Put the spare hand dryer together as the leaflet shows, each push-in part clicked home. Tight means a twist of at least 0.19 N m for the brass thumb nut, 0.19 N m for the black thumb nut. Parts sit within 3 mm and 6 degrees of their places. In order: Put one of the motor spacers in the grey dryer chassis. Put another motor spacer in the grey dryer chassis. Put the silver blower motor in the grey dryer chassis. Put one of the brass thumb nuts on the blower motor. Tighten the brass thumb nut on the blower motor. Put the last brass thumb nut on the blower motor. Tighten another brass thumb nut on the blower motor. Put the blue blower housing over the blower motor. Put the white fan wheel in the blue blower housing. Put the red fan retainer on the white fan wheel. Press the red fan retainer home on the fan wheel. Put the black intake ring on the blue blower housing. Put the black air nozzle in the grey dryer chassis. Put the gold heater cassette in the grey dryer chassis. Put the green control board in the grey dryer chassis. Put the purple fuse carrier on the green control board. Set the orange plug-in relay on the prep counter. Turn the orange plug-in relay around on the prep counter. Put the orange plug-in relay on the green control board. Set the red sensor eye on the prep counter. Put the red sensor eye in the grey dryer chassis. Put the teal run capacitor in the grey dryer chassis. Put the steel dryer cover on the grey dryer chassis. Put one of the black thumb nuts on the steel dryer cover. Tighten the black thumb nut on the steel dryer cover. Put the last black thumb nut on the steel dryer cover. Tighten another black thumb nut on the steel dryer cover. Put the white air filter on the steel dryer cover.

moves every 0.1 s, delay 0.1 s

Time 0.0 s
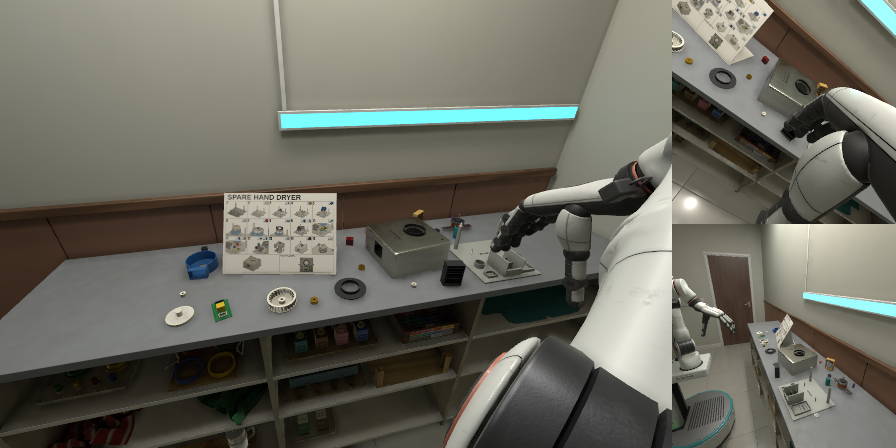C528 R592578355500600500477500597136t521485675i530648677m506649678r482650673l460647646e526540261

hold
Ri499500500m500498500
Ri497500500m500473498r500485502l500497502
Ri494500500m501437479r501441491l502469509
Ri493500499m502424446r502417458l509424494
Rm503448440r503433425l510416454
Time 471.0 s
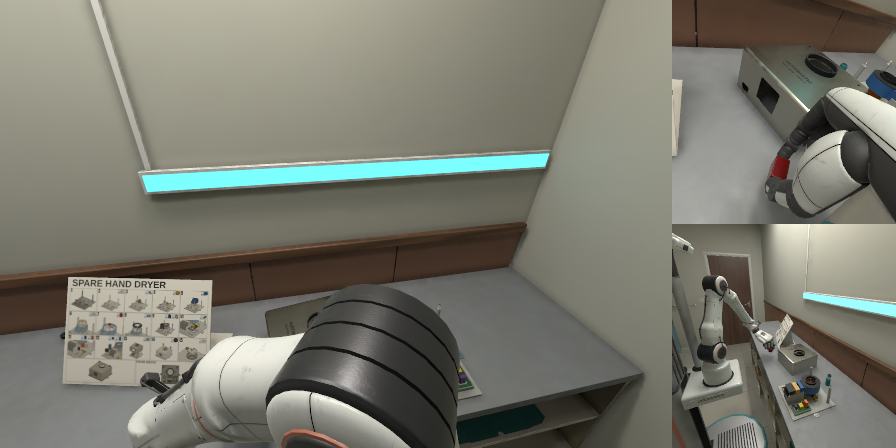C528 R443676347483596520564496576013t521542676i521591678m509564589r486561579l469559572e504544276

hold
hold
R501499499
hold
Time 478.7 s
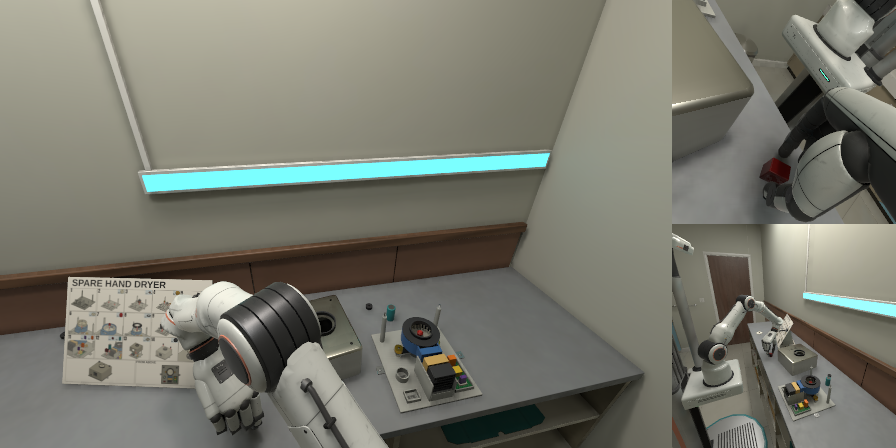C528 R445685348504600497574495433022t521536677i522597678m509562605r486557594l470555584e481571309

hold
Rt500505500i500496500
Rt500504500i500496500
Rt500504500i500496500
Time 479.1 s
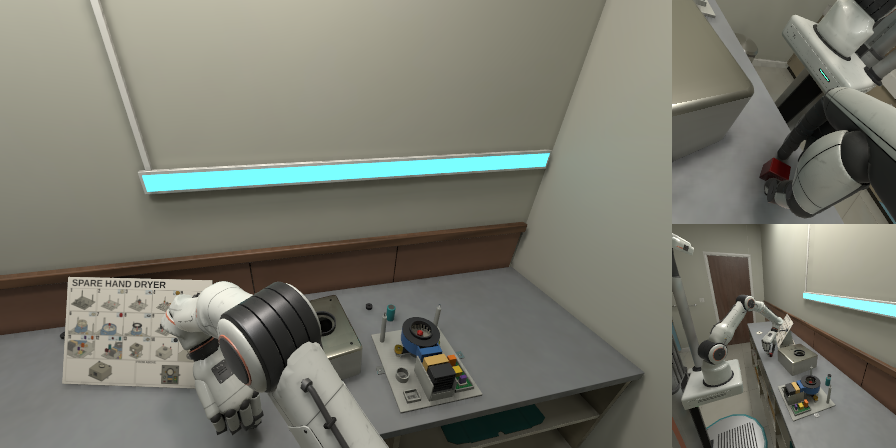C528 R445685348504600497574495433015t521541677i522593678m509562605r486557594l470555584e481570309

Rt500504500i500495500
Rt500504500i500495500
Rt500504500i500495500
Rt500504500i500495500
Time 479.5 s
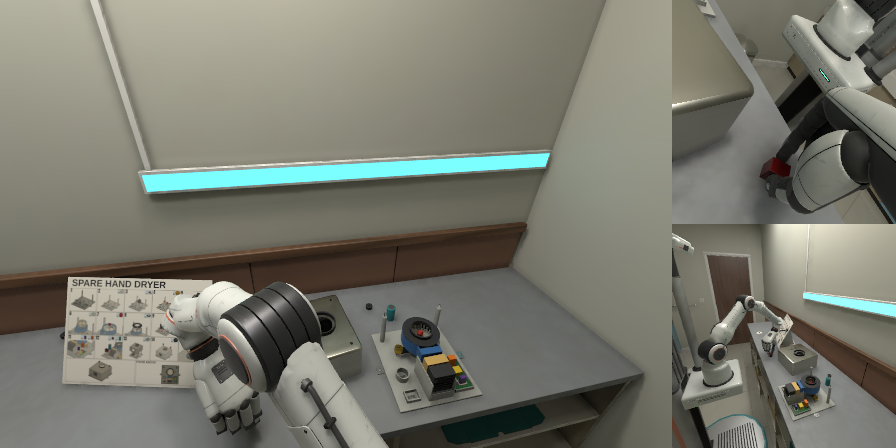C528 R445685348504600497574495433007t522546677i522587678m509562605r486557594l470555584e481570309

Rt500504499i500496499
Rt501511496i502489496m500500496r500501497l500501497
Rt501518494i503482494r500500496l501500496
Rt501519494i503482494m500500495r500500496l501501496
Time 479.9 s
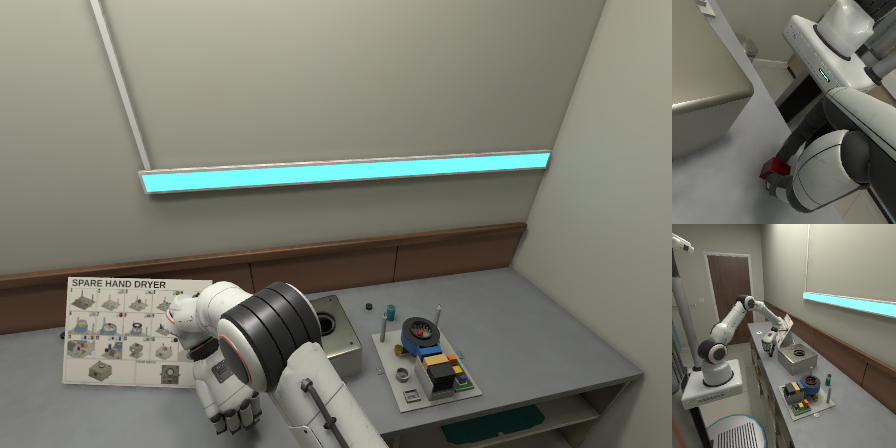C528 R445685348504600497574495433005t522547676i522585678m509562602r486558591l470556582e481570309

Rt501519494i503481494m500500495r500500496l501501496
Rr500500496
Rm500500496r500501496l500501497
Rt502520494m500500496r500501496l500501497
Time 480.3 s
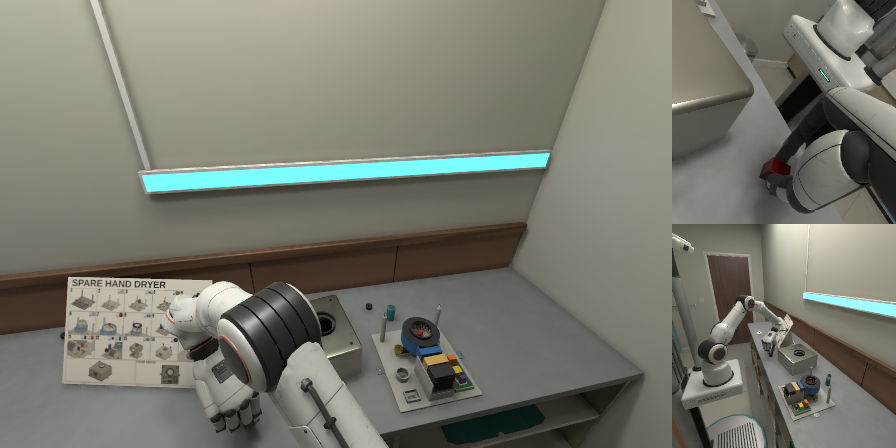C528 R445685348504600497574495433005t522547676i522585678m509562597r486557586l470557577e481570309

R501496499
R501490499m500500496r499501496l500501497
R502479500
R503469500t502519494m500501496r500501497l500501498
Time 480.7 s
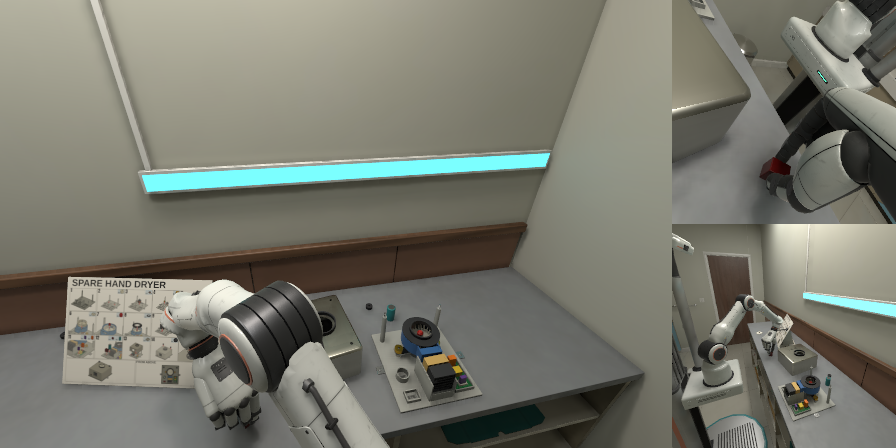C528 R445682348504600497574495433005t522548676i522585678m509563593r486559582l469558574e481570309

R509462501500502500500r500502498
R519458502500504500500
R532464504499506500500
R544477506499508499500
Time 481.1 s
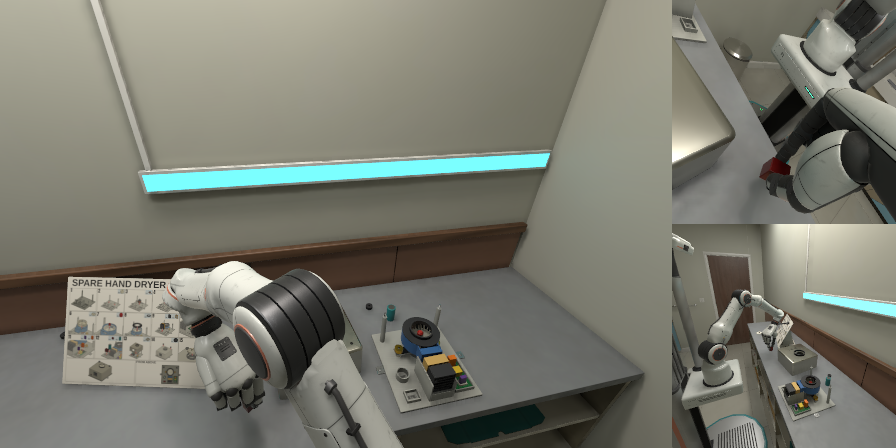C528 R453664349503600497570496429005t522548676i522585678m510564590r486560580l469559573e491560304

R551491507500510499500
R553499507500510499500
R554503506500510499500
R553504507500510499500
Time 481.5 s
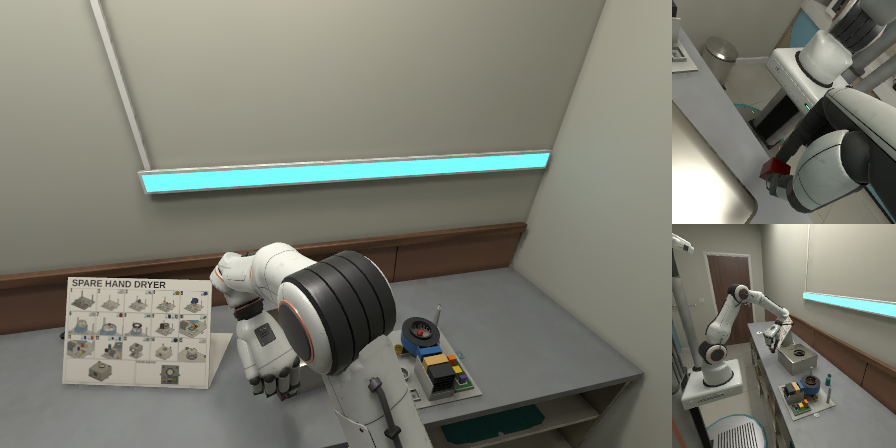C528 R472662352502600496561496421005t522548676i522585678m510564590r486560580l469559573e500554303

R554503507499511499500
R555503507499511499500
R554503507500510499500
R553503507500510498500
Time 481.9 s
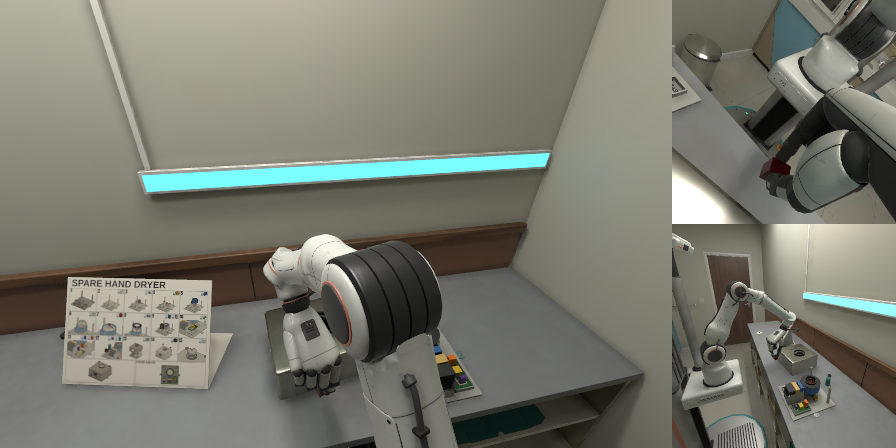C528 R495664355501600495547495412005t522548676i522585678m510564590r486560580l469559573e511551304

R553503507500510498500
R554504507500510499500
R553504507500510499500
R554504507500510499500
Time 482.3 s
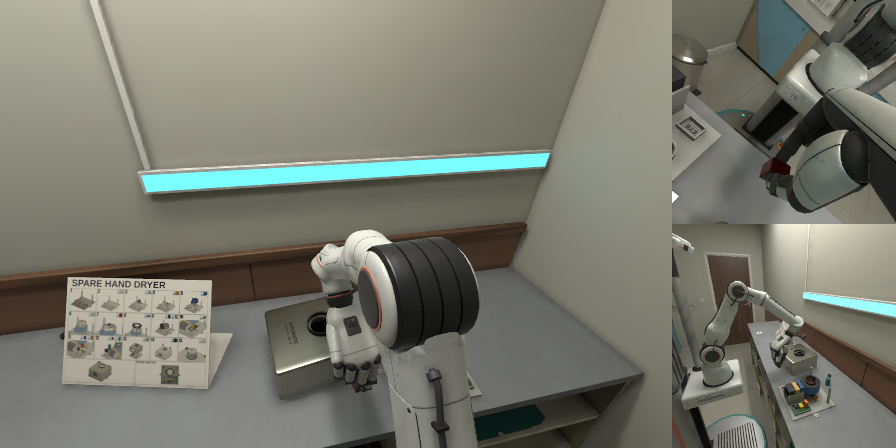C528 R518666358501600495533495406005t522548676i522585678m510564590r486560580l469559573e520550305

R554503507500510498500
R554503507500510498500
R549508506500509499500
R542517506500508499500
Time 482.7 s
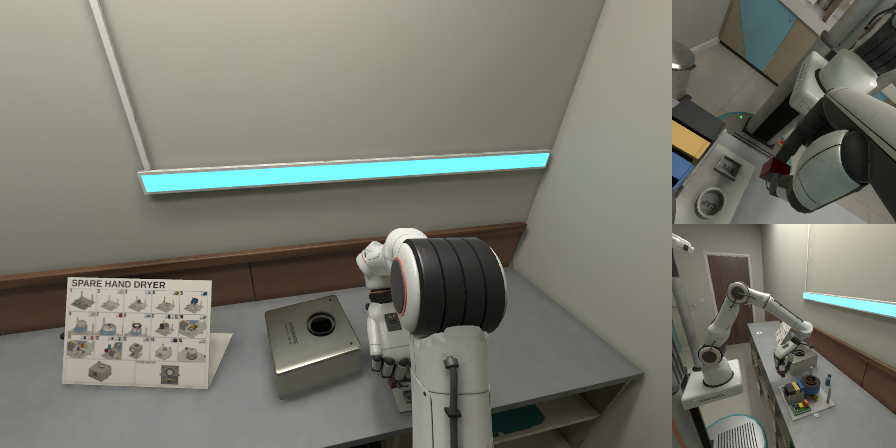C528 R544668362500600494516494401005t522548676i522585678m510564590r486560580l469559573e531552310

R529522504500505498500
R513523502
R502516500501500499500
R499507499
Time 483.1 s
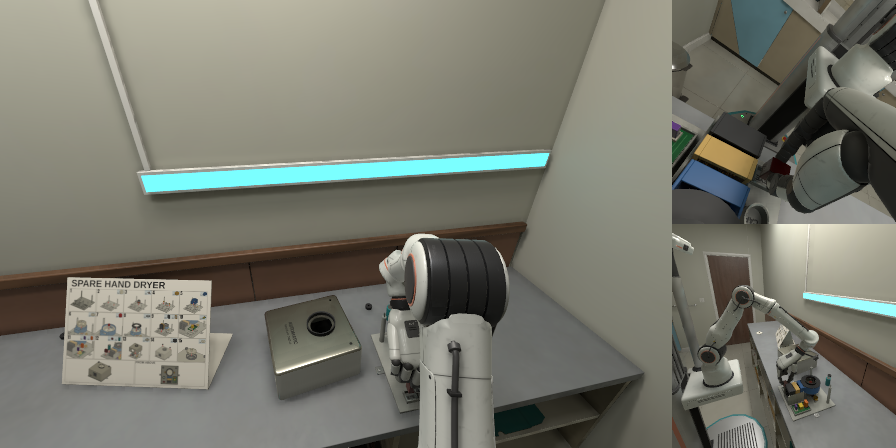C528 R551677363501600494511493401005t522548676i522585678m510564590r486560580l469559573e535555315

R500500499
hold
hold
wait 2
R499500499
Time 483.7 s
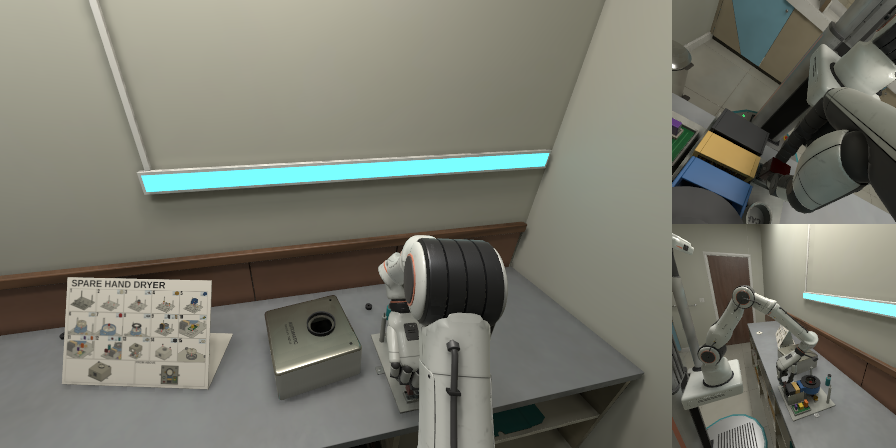C528 R551678363501600494511494401005t522548676i522585678m510564590r486560580l469559573e535556315

hold
hold
hold
R500503497
R500508496499499500500
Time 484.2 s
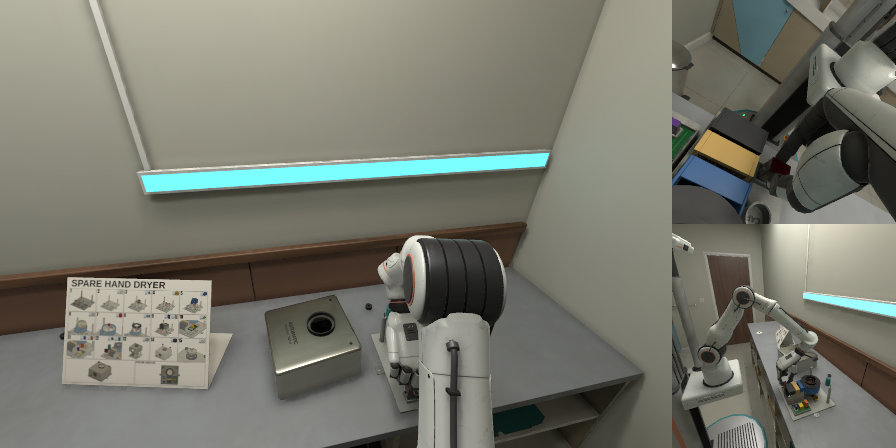C528 R551678363501600494511494401005t522548676i522585678m510564590r486560580l469559573e535556316

R500509497
R500508498
R500507498
R500508499
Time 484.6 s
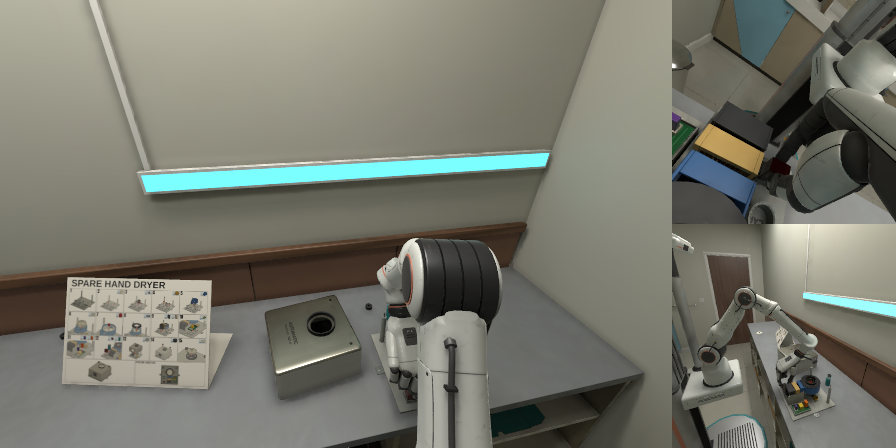C528 R551682362502600493512493401005t522548676i522585678m510564590r486560580l469559573e535557317

R500505499
hold
hold
R500506499t503532488i505469487m500500501r500501501
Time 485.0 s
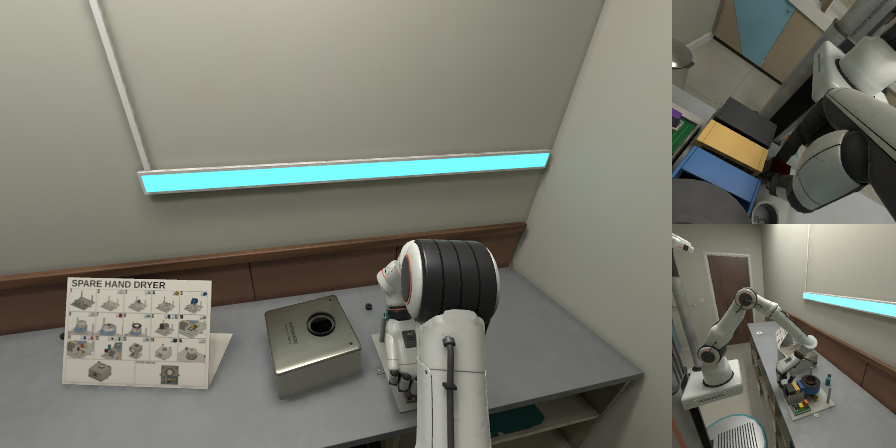C528 R551683362502600494512493401005t522548676i522585678m510564590r486560580l469559573e535558318

R500510499t506547477i509454475
R500513498t506549476i510452474r499501500
R500516498t506549476m500500499
Rr500500499
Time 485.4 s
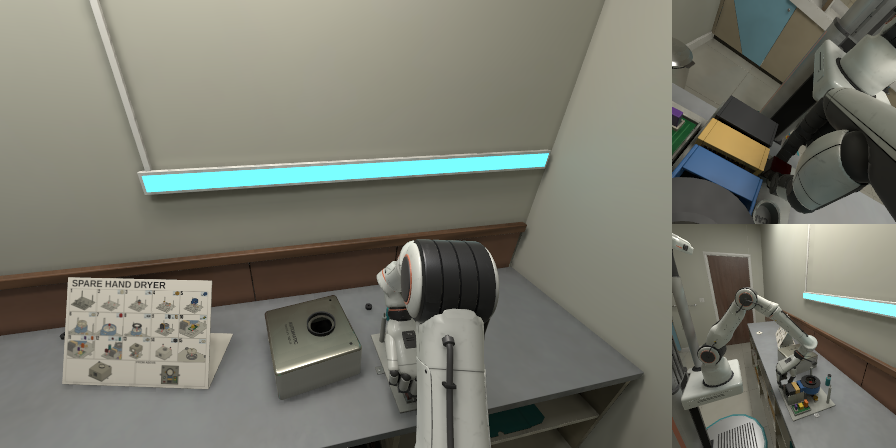C528 R551684363502600494512494401003t522550675i522586678m510564590r486561580l469559573e535558319

R500515497
hold
hold
R500509496t505541481i509455479r499501499l500501499
R500504496t504535485i507461483m499501499
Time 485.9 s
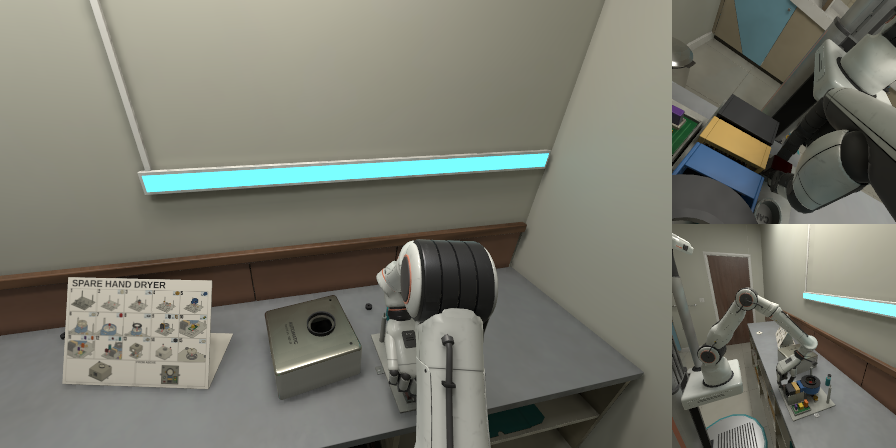C528 R551684363502600494512494401003t522551675i522586677m510564589r486561580l469559572e535558319

R500499496t503529489i506468487
R500495497t502526491i505472490
Rt501524492i502475491
R501496498t500523492i501477491
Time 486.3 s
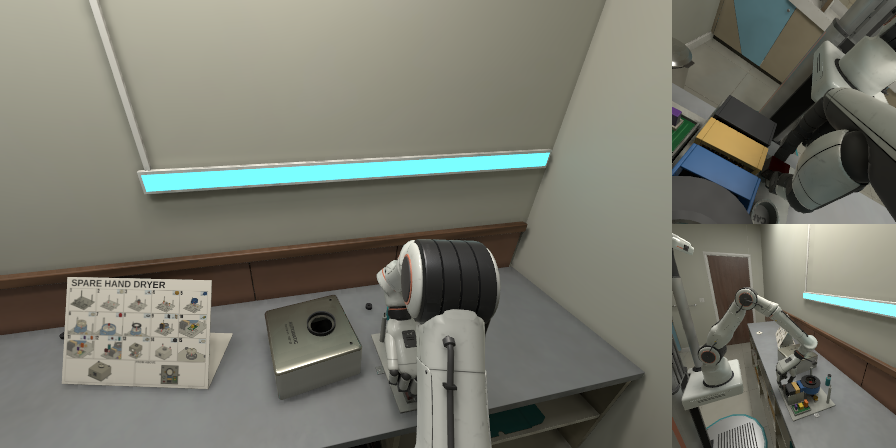C528 R551683362501600494512493401005t523548676i524585678m509564588r485562579l468560572e535558318

Rt500522492i502479492
Rt501522493i503480493
Rt501516495i502485495
R500497498t500506499i501495499
Rt500499500i500501500
R500498499i500501500
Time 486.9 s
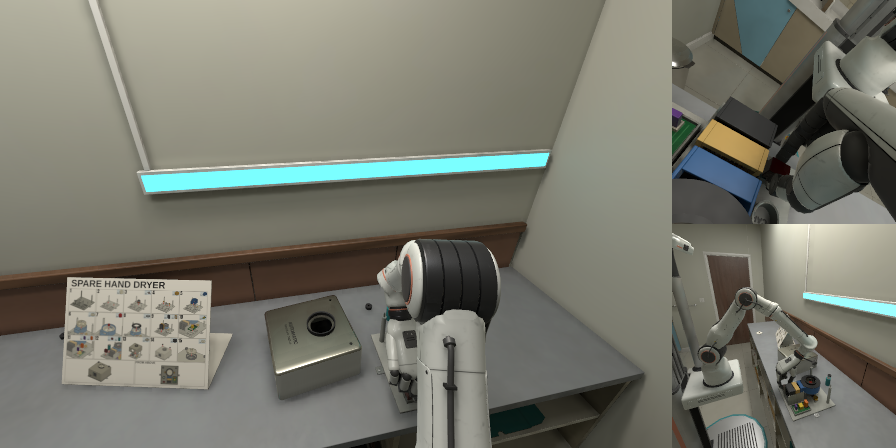C528 R551683362501600494512493401007t522546677i522586678m509564588r485562579l468560572e535558318

Rt500499499i500502499
Rt500499500i500502500
Rt500497500i499504500
Ri499502500
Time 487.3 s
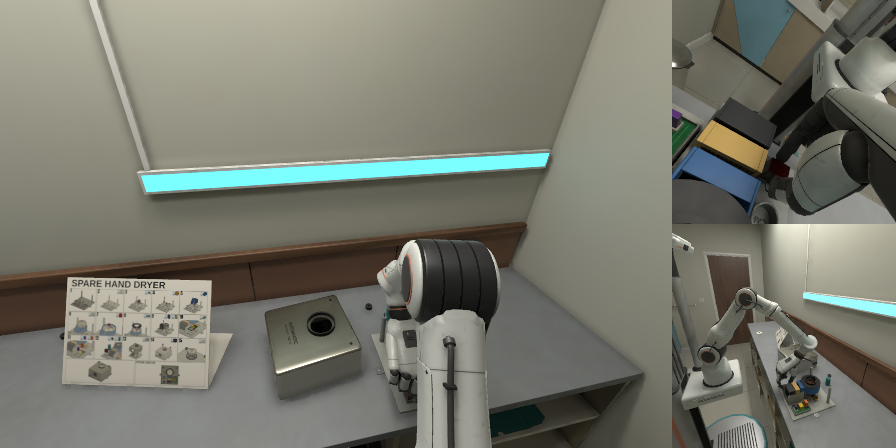C528 R551683362501600493512493401011t522544677i522588678m509564588r485562579l468560572e535558318

Rm500498506r500497504l501498505
Rt500499500i500501500m500500507r500498504l500499505
Rm500498510r501497509l501497508
Rm500500505r500499506l500499505
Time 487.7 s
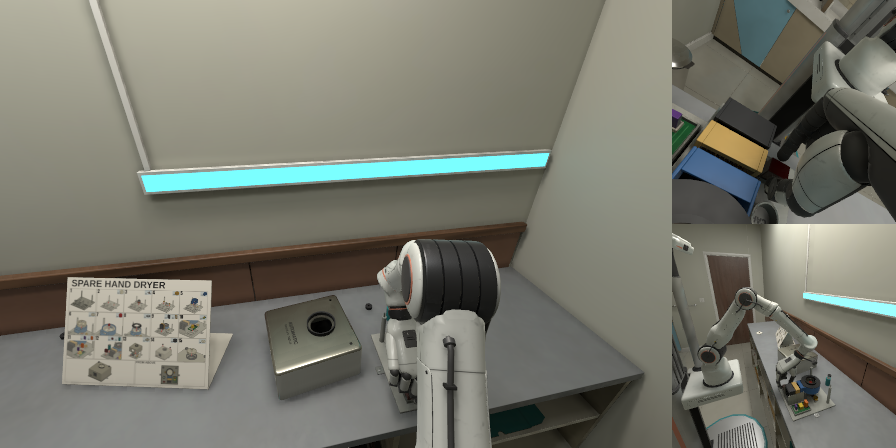C528 R551683362501600493512493401014t522542677i522591678m509563594r485559583l468558576e535558318

Rm500500503l502497505
Rm500500503r500500503l501499504
R500499499m500500503r500500503
R500494499m500500503r500500503
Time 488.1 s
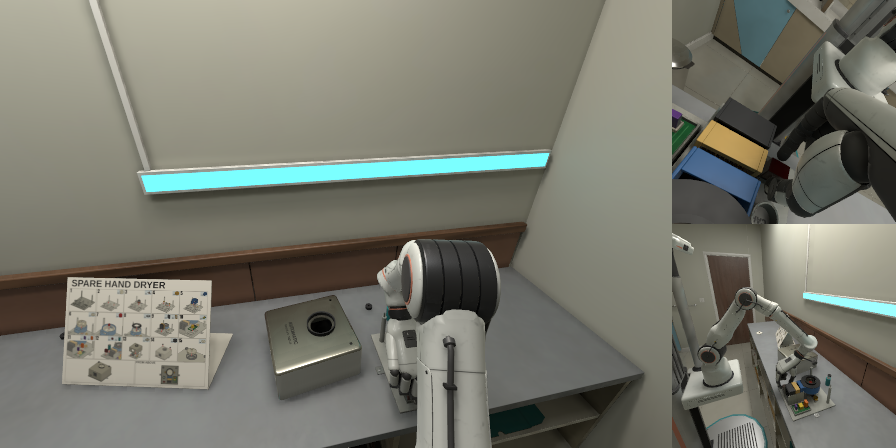C528 R551683362501600493512493401013t522542677i522592678m509562600r486558591l469556583e535558318

R500488499m500500503r500500502l501500501
R500486499m500500503r500499502
R500488499m500500503
R500493499m500500503
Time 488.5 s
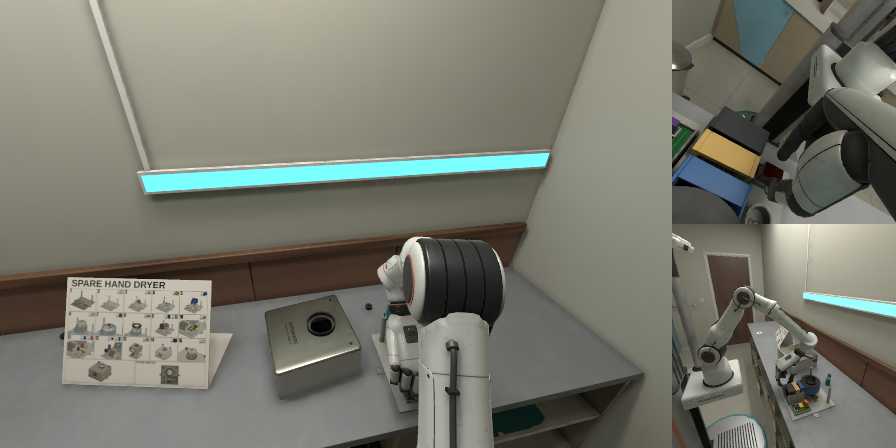C528 R551678362501600494512494401013t522542677i522592678m509562604r486557593l470556584e535556315

hold
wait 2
Rt499498501i499503501
Rt499486503i500517504m499501514
Rt499467503i502531503m497516545
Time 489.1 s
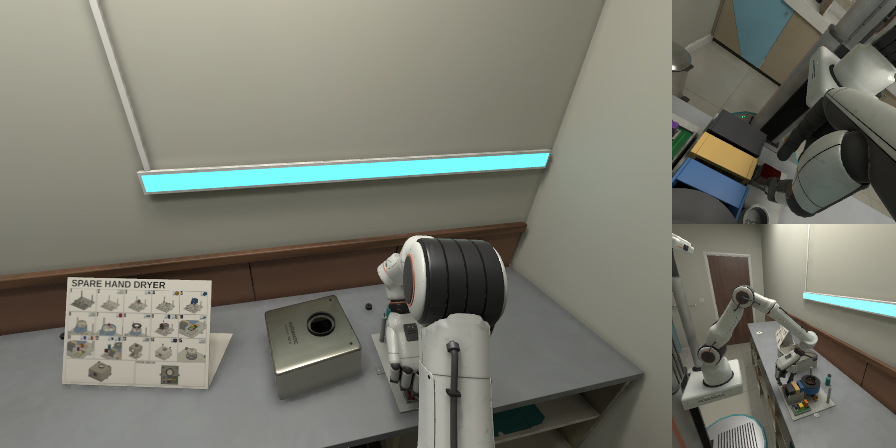C528 R551677362501600493512493401016t521540677i521594679m509562606r486557594l470556584e535555315

Rt500454499i506544499m496556565
Rt501459495i511538495m499579551
Rm503558522
Rm504532503
